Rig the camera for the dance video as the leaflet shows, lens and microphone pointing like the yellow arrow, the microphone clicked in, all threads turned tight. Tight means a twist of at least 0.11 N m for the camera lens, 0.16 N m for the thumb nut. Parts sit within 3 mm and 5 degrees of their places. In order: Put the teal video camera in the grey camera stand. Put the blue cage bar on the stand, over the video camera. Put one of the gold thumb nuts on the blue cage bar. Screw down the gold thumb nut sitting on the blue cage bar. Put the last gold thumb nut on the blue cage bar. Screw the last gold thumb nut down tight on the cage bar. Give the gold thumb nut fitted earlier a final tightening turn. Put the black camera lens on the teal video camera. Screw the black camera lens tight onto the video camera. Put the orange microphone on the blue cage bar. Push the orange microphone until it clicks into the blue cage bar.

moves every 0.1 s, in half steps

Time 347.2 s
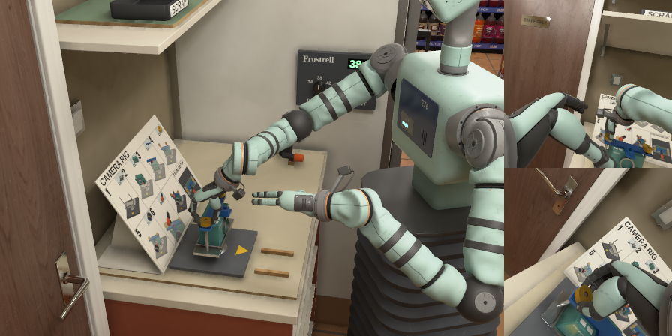C528 R468698547500600500401500516020t509524603i518557605m503557605e529661608 L511664518458544579590525535081t513510603i518411604m503411605e608688462

R502496504500524500500t510523492
R504496504500528500500
R504496504500528500500
R504496502500518500500
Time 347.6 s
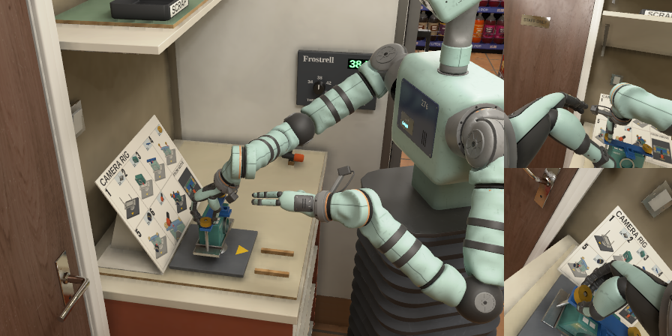C528 R468698547500600500406500534019t507524603i519557605m503557605e530661603 L510664518458544579590525535081t513510603i518411604m503411605e607688462

Rt513523491
hold
R504496504500502500500
Rt511518494i498486496m500493498
Rt504506499i499495499m500498500
Rt500499500i500501500m500501500
Rt500498500i500501500m500501500
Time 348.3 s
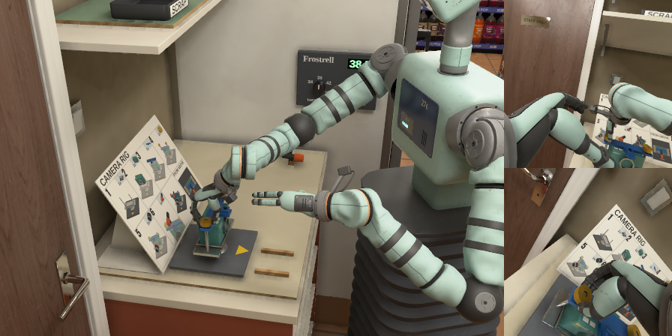C528 R468698547500600501407500536021t507524604i519558606m503557605e530661602 L511664518458544579590525535081t513510603i518411604m503411605e608688462

R502494502t500498500i500501500m500502500
R502480502t500498500i500502500m500502500
R502466502t501493500i500505500m500506500
R502462502t504490501i499510500m500508500
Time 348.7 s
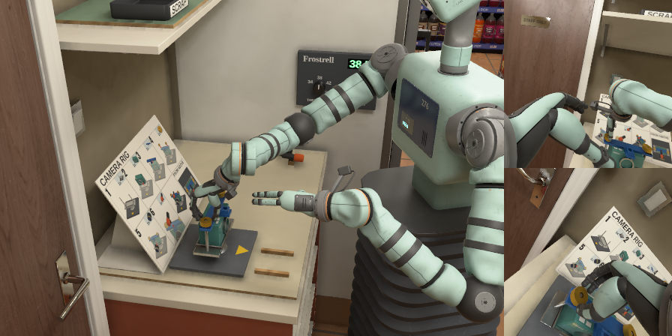C528 R469694547500600500407500536027t507521604i519561606m503560605e530660602 L511664518458544579590525535081t513510603i518411604m503411605e607688462

R502462502t505491501i499507500m500506500
R502468502i499503500
R502478502t503498500e494488500
R502488502
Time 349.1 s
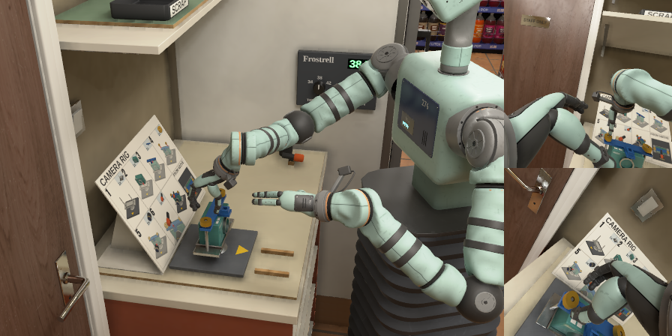C528 R469688547500600500407500536042t511512604i518567606m503566605e529658601 L511664518458544579590525535081t513510603i518411604m503411605e607687462

hold
hold
E498501
E483506
E454514
